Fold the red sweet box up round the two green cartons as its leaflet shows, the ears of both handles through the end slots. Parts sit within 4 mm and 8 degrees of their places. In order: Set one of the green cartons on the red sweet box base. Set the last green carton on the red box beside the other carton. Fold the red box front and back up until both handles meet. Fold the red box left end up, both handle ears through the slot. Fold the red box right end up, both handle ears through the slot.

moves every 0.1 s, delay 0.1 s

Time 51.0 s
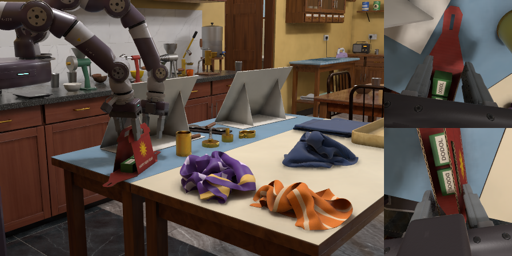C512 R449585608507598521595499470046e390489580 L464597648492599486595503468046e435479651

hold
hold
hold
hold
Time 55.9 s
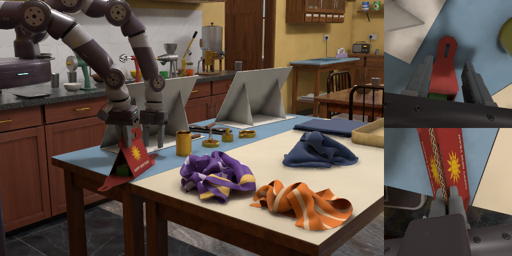C512 R447589598507597521595500470013e390489575 L464603647496599487595500470046e436484650

R498499499
L498501499
R498499497 L498503499
R498499497
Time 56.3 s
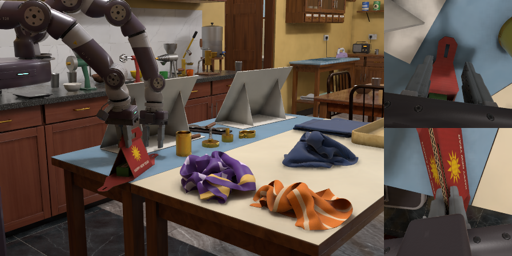C512 R447589598507597521595500470009e391489575 L464604647496599487595500470046e436485650

hold
R498499500500500500510
L498505502
R497501500 L497515506
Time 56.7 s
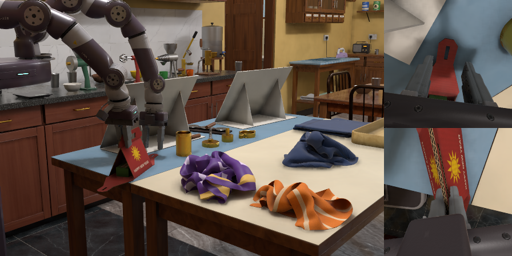C512 R447589598507597521595500470019e391488575 L464605647496599487595500470046e436486650

R497502500 L497517506
R497503500500500500490 L498513503
L499507501
L499505500
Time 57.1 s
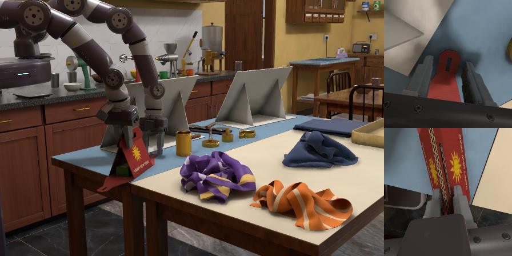C512 R447589598507597521595500470011e390489575 L463611649496599487595500470046e437492652

hold
hold
L499501500499500500500
L499501500499500500484
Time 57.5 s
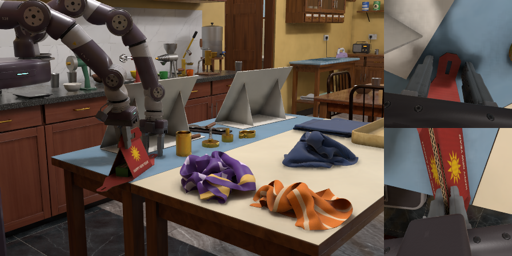C512 R447589598507597521595500470010e390489575 L463612649496599487595500470046e437492652

hold
L499501499
L499498499
L499494499
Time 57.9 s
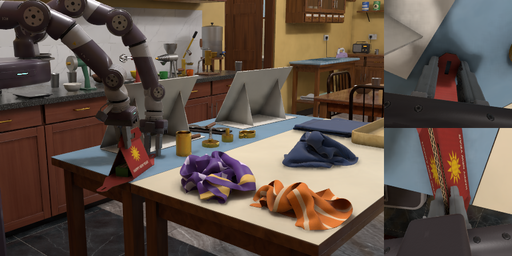C512 R447589598507597521595500470010e390489575 L463612649496599486595500470031e437492652

L498486498
L497478496
L496470491
L495462485
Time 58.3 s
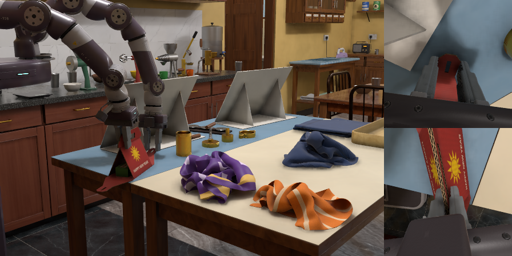C512 R447589598507598521595500470010e391489575 L463604648496599487595500470032e435484651

L492460477
L490461471
L489468467
L489475466
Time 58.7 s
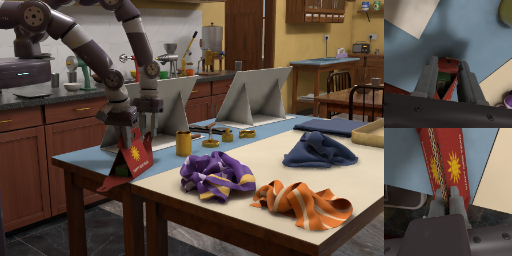C512 R447589598507598521595500470010e390489575 L459588637497599487595499470032e431468643

L490483470
L492489476
L495494485
L497497493
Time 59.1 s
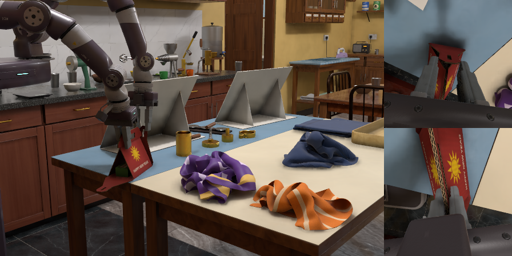C512 R447589598507597521595500470010e391489575 L456583627496599487595500470031e429463636

hold
hold
L499499499
L497498494
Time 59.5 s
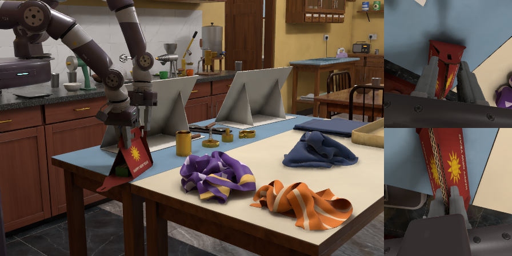C512 R447589598507598521595500470010e390489575 L456583626496599486595500470031e428463636

L496497489
L495497487
L495497488
L496498490
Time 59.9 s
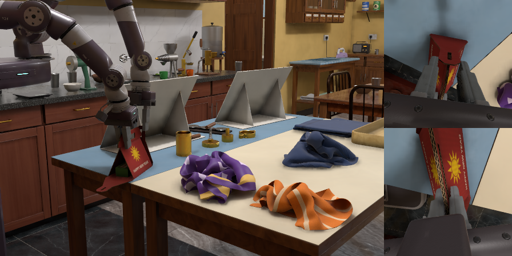C512 R447589598507597521595500470010e390489575 L455582622496599487595500470031e428462633

L496498491
L497498492
L497498493
L498498497
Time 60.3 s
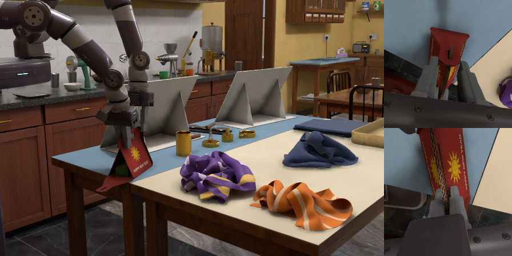C512 R447589597507598521595500470010e390489575 L454582619496599487595500470032e427461631

L498500500
hold
hold
hold
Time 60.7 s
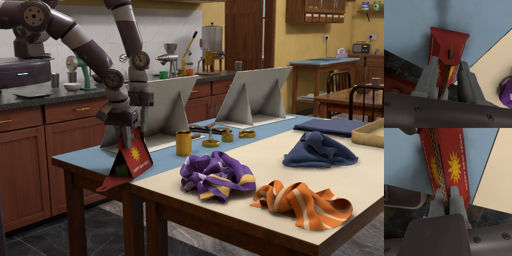C512 R447589598507598521595500470010e390489575 L454582619496599486595500470031e427462631

R499499500500500500500
hold
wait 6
R498499500500500500536
hold
